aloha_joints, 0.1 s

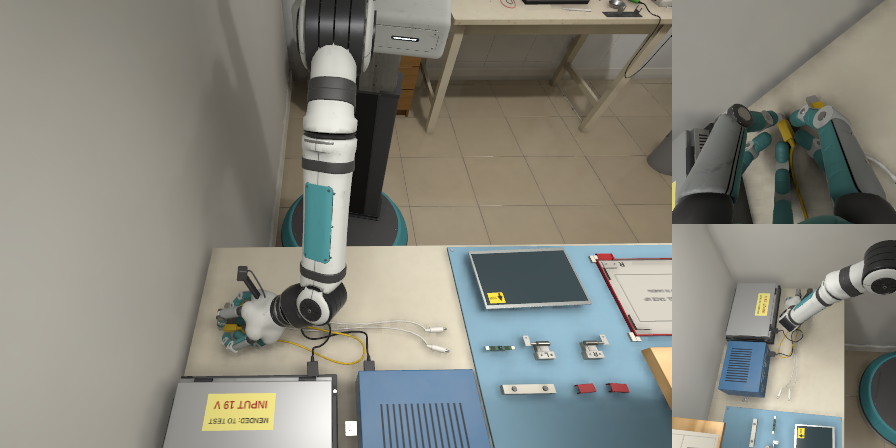R joints -6 88 57 113 -56 137, 707 -122 825, 14 -75 -65, -12 64 -76, 29, tips 0 -25 147, 24 -8 147, 15 15 145, -14 15 145, -23 -7 146. Torso joints 860. Base. Camera 878 131 1525, -55 -11 -82, -20 98 0
[-0.107, 1.541, 0.997, 1.971, -0.972, 2.387, 0.18, 0.000, -0.025, 0.147, 0.024, -0.008, 0.147, 0.015, 0.015, 0.145, -0.014, 0.015, 0.145, -0.023, -0.007, 0.146, 0.860, 0.000, 0.000, 0.000]

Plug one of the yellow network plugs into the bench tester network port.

[-0.111, 1.554, 0.984, 1.973, -0.975, 2.388, 0.17, 0.000, -0.021, 0.147, 0.019, -0.006, 0.147, 0.012, 0.016, 0.146, -0.012, 0.016, 0.147, -0.020, -0.007, 0.146, 0.860, 0.000, 0.000, 0.000]
